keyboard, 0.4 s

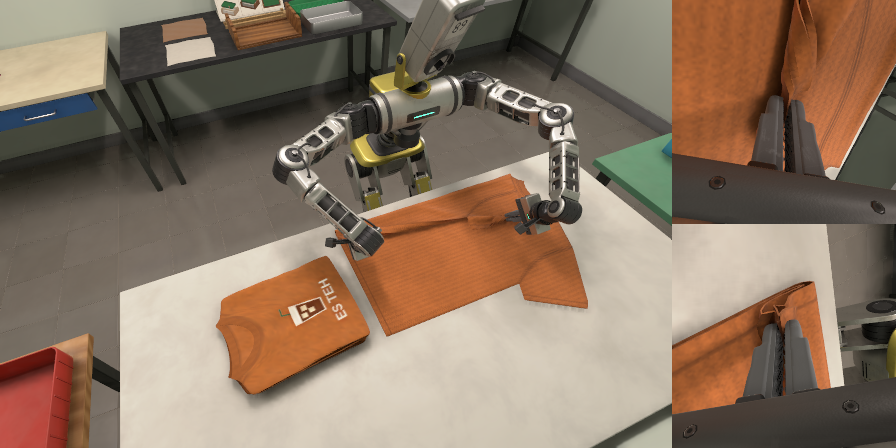R 3 885 662, -25 75 62, -27 -67 70, 4. L 519 886 732, -23 79 57, -29 -62 73, 4. Base. Camera 912, -3 78 63, 100 4 0

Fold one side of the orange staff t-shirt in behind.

R> a1 r2 w1 x1 L> a1 r4 w1
